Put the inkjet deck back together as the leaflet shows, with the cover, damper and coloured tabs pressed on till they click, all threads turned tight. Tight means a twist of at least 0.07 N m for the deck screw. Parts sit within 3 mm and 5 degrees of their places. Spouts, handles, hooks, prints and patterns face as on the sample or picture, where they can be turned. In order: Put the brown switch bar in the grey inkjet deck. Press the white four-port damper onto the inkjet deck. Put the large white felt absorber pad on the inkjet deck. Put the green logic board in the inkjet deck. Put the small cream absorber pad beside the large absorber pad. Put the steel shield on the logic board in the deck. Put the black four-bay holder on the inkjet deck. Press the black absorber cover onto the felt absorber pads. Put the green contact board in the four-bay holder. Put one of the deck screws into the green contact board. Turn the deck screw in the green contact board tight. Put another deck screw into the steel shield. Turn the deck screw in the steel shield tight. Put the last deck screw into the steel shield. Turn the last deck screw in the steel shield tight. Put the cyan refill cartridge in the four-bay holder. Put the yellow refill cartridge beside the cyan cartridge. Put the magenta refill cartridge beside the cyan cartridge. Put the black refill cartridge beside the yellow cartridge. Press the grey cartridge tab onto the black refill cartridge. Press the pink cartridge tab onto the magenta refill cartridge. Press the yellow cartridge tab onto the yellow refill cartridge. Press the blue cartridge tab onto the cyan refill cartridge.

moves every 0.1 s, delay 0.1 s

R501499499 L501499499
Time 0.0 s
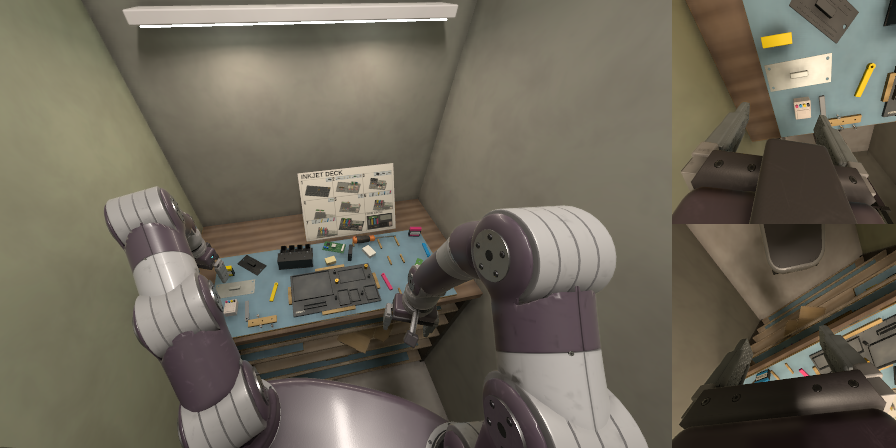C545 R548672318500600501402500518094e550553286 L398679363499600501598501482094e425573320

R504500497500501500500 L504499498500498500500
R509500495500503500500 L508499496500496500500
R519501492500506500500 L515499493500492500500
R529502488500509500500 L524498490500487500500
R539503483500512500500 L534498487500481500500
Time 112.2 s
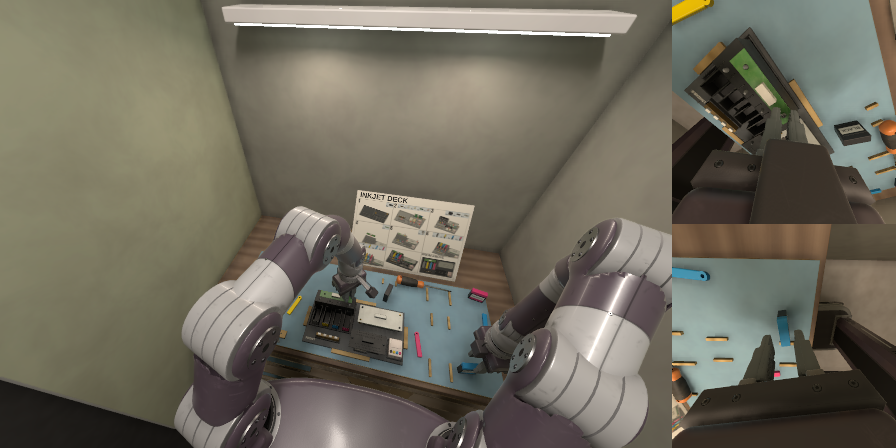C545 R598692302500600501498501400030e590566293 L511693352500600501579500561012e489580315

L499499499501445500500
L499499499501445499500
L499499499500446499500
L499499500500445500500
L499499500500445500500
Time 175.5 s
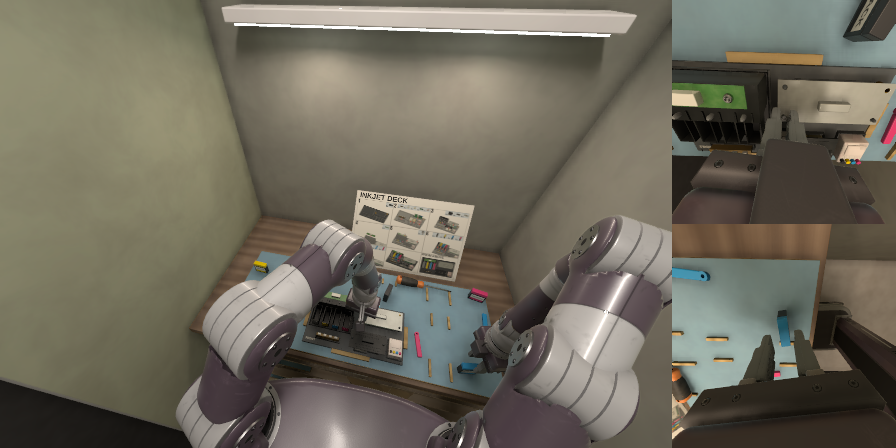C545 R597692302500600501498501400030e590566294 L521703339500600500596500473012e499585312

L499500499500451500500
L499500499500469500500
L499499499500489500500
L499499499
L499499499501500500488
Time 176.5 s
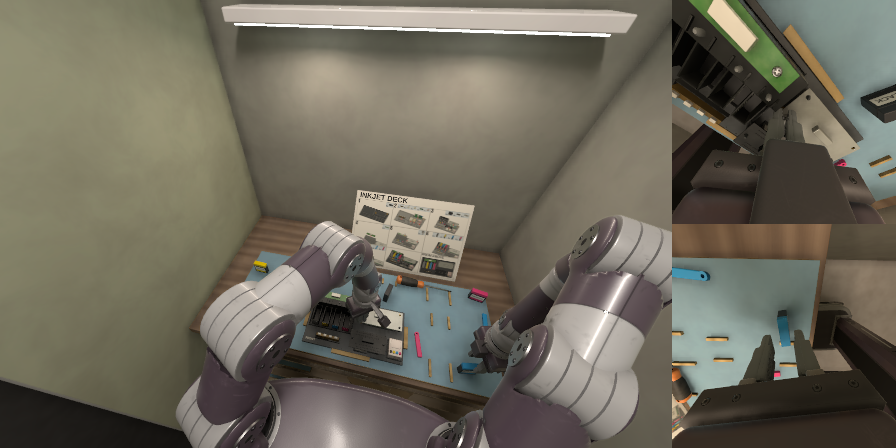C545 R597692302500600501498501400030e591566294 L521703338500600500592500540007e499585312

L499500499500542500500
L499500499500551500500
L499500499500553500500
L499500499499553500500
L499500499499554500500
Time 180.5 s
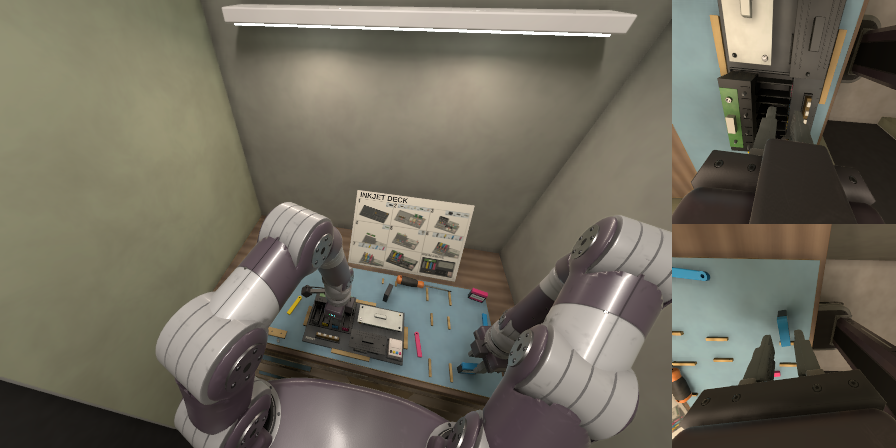C545 R598692302500600501498501400030e591566294 L501692334501600501474501403023e486572308

L468501492500469501500
L468501492500469500500
L468501492500468500500
L468501492500468501500
L468501492500468501500
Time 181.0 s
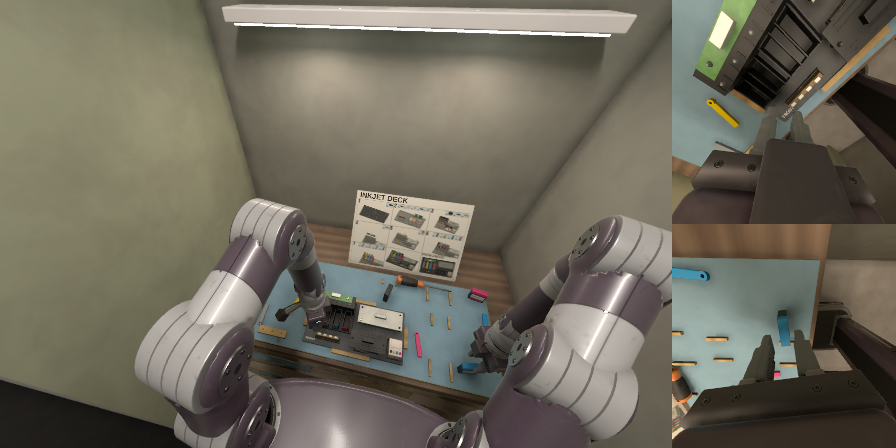C545 R598692302500600501498501400030e591566294 L484693330501600501534500406023e477570309

L469501492500469500500
L468501492500468500500
L468501492500469501500
L468501491500469501500e479499498
L469501492500469501500e479500497
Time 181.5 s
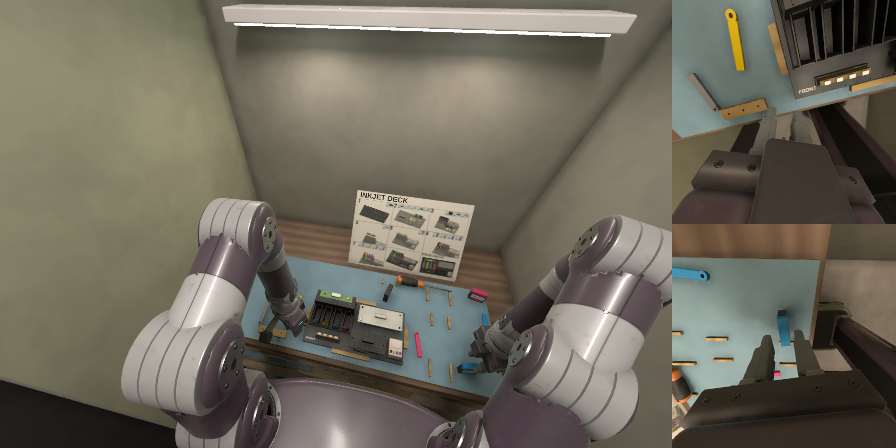C545 R598692302500600501498501400030e591566294 L467694326500600501581500441023e466569309

L473501493500473500500e481500498
Re500500501 L478502494500479500500e485502498
Re500500502 L485505496500485501500e490505499
L491507498500492501500e495507503
Re500500501 L496506499500497500500e497507500
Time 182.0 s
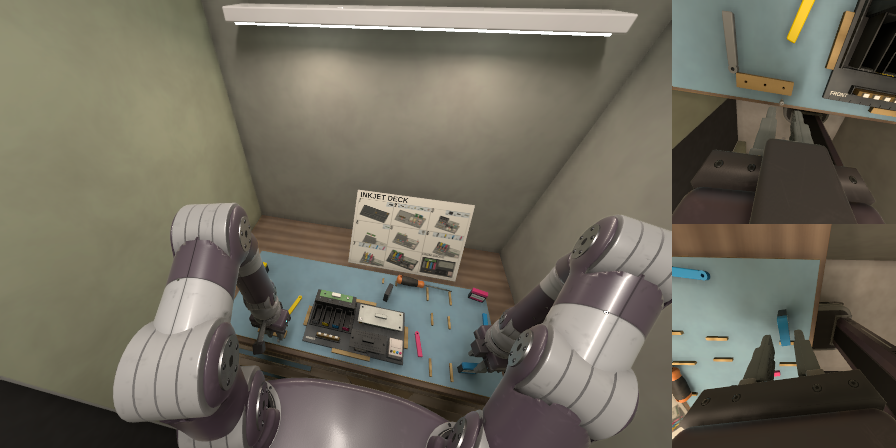C545 R598692303500600501498501400030e591565294 L456696323500600501598500478023e457570308

L499503499e499504498
Le500501499
L499500499
hold
hold
hold
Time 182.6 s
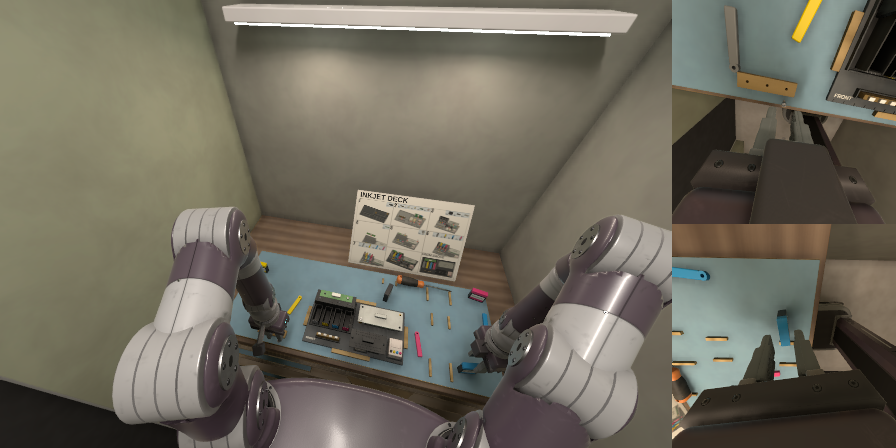C545 R598692302500600501498501400030e591565294 L455697323500600501598500479023e456572308

hold
hold
Re500500501 L500504499e501505500
L500510499e501509502
Re499500500 L499517499e500516506
Re500500501 L499521499500500501500e500521507
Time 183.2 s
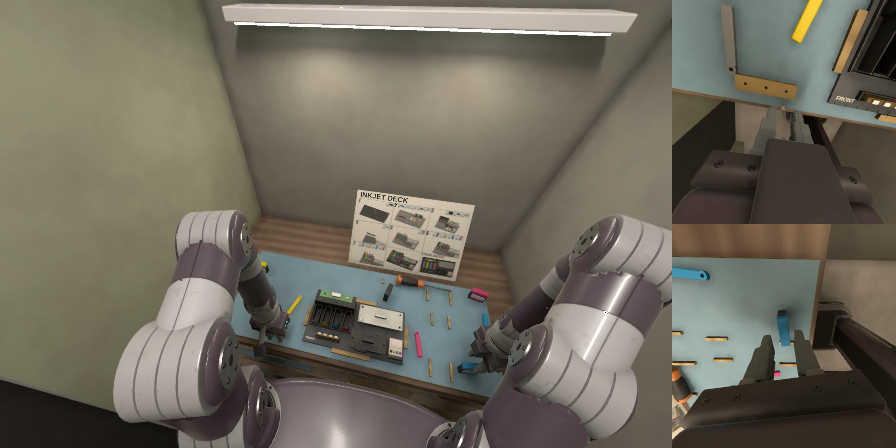C545 R598691302500600501498501400030e591565294 L455700323500600501598500479023e456574309

Re501500502 L499518499e501518504
L500512499
L500505499
hold
hold
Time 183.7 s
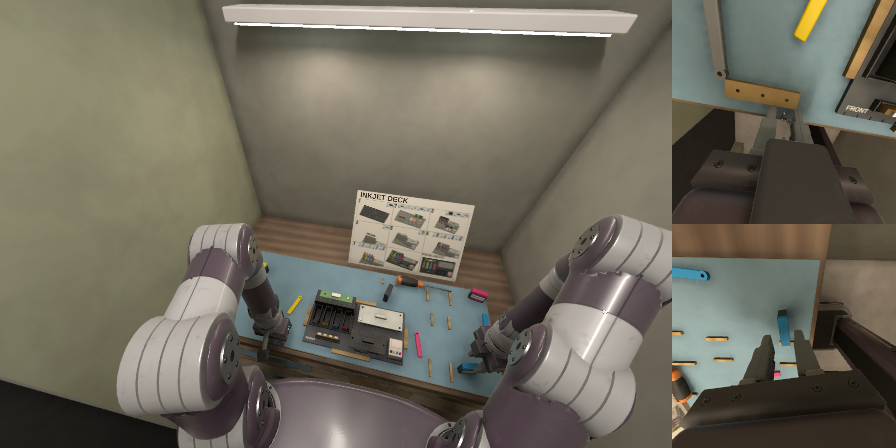C545 R598692302500600501498501400030e591566294 L455708323499600501598501479023e456582310

L499499499500500500483
hold
hold
L500500499
hold
hold
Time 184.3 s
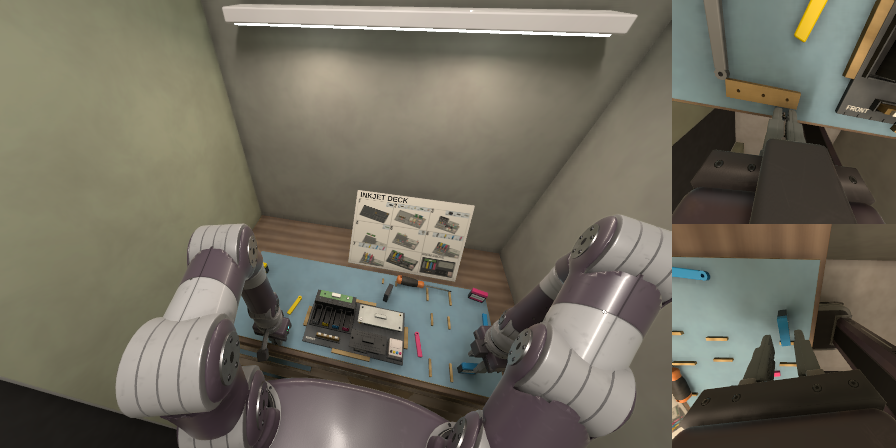C545 R598692302500600501498501400030e591566294 L455708323499600501598501479008e456582310

L500494499
Re500500500 L500487499e501488500
Re500501500 L505478501e504479497
Re500501500 L512472502e510475491
L525476504
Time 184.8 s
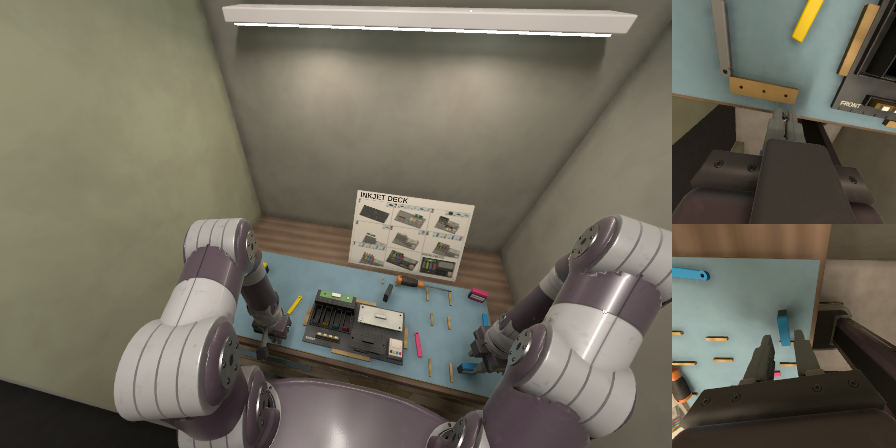C545 R598692302500600500498500400030e591566294 L456703323499600501598501479008e457577309

L538485506
L547493509
L552497510
L553498510
L553498509
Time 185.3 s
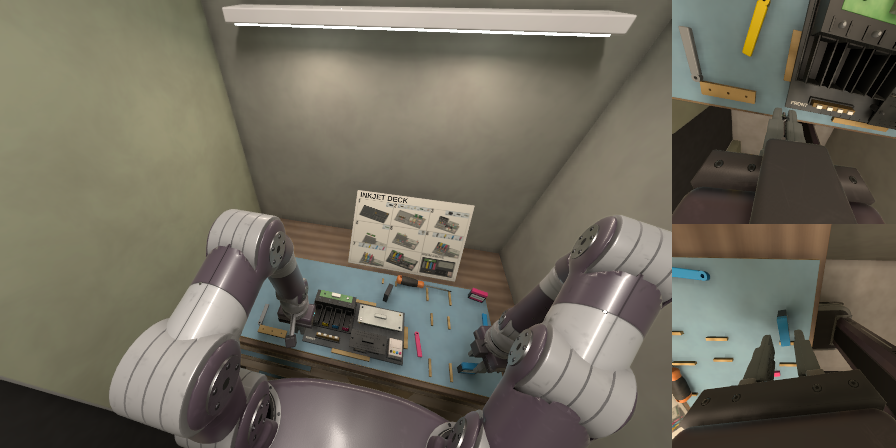C545 R598692302500600501498501400030e591566294 L477695327499600501598502479008e471572306

L553498509
L554498509
L553498509
L553499509
L554499510500501498500
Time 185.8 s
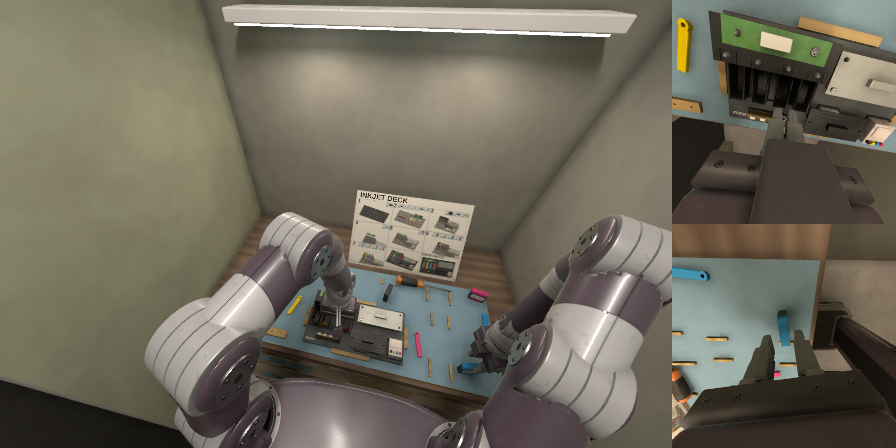C545 R598692302500600501498501400030e591566294 L505694333499600501598501479008e488575306

L553498510
L553498510
L552498510
L552498510
L550499509
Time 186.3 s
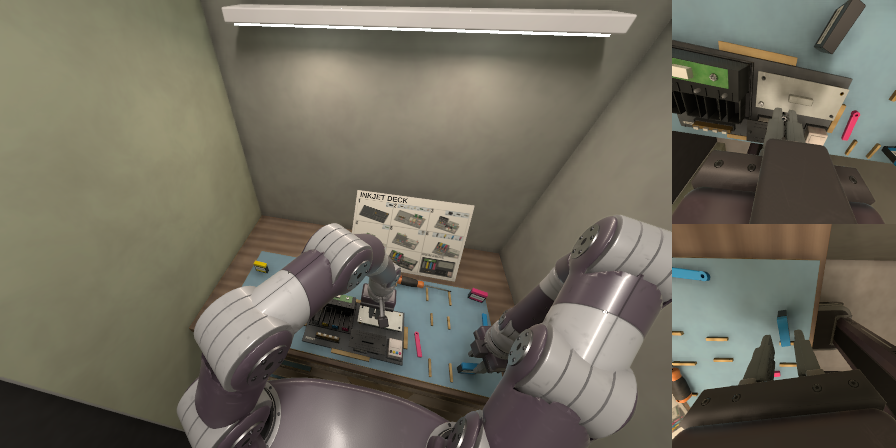C545 R597692302500600501498501400030e591566294 L534694338499600500598501478008e502583307

L543504508
L532509506
L519511503
L508511501
L501508500
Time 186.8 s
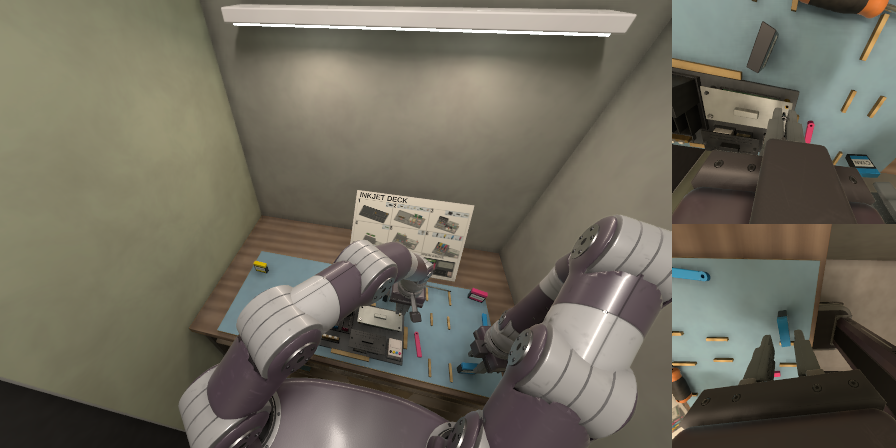C545 R597692302500600501498501400030e590566294 L554697342500600500598500478008e513594308

L500504500
L499501499500501500500
hold
hold
hold
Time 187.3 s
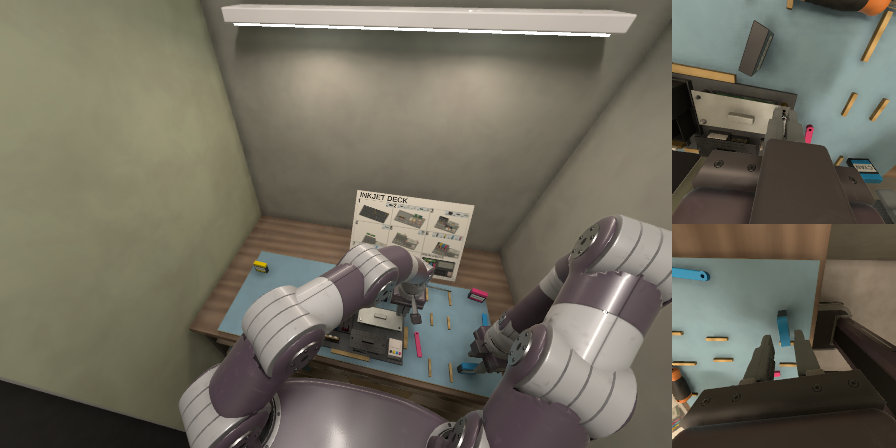C545 R597692302500600501498501400030e590566294 L554699342500600500597500478008e514596309

L499499500
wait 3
L499500498
L499501498
L499503498
L499504499
L499504499
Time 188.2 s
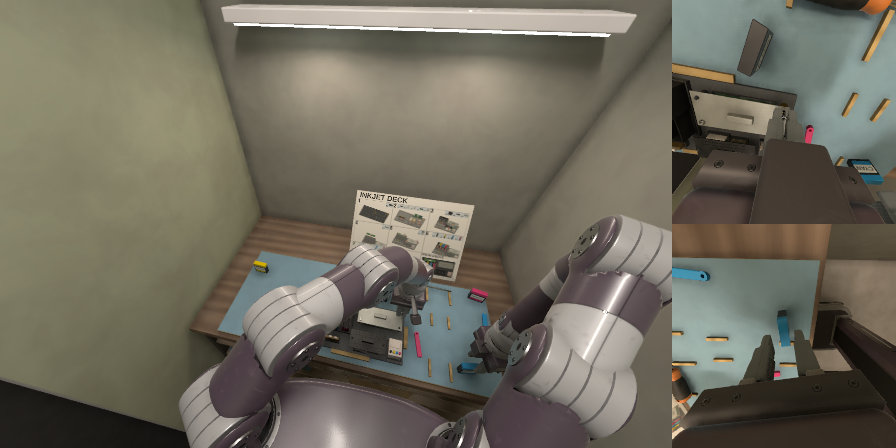C545 R597692302500600501498501400030e590566294 L555700342500600500597500478008e514597309

L499504499
L499505499
L499497499
hold
hold
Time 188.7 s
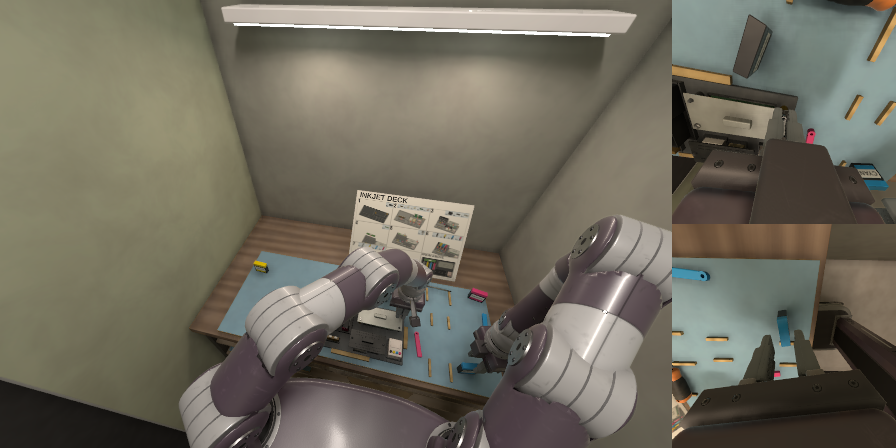C545 R597692302500600501498501400030e590566294 L555702342500600500597500478008e514598309

hold
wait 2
L498496499
L498493499
L499494500
L499496500
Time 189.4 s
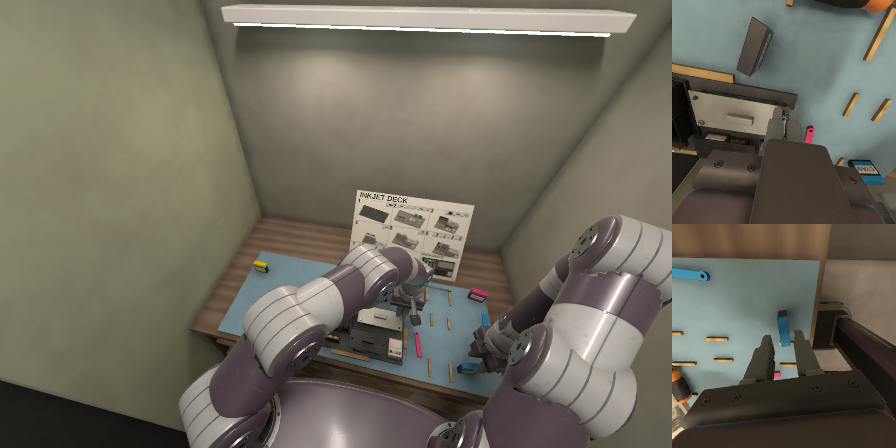C545 R597692302500600501498501400030e590566294 L554700342500600500597500478008e514597309

L499498499
hold
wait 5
L499500500
L499502500
L499503499
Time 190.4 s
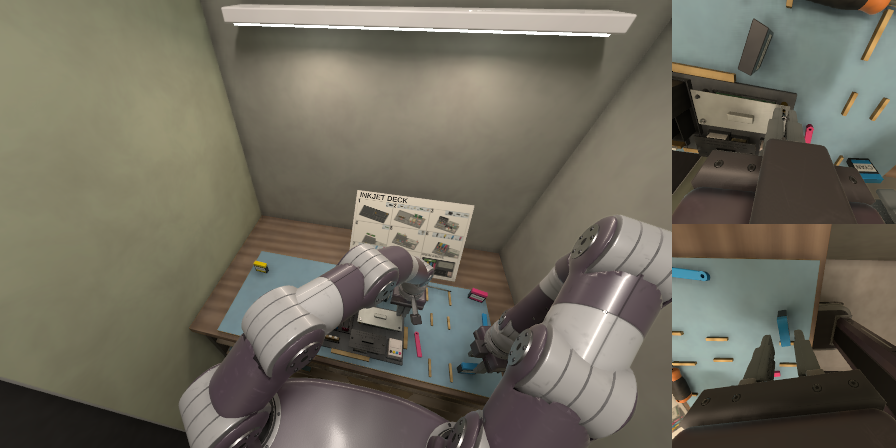C545 R597692302500600501498501400030e590566294 L554700342500600500597500478008e514597309

L499504499
L499504499
L499504499
L499504499
L499504499
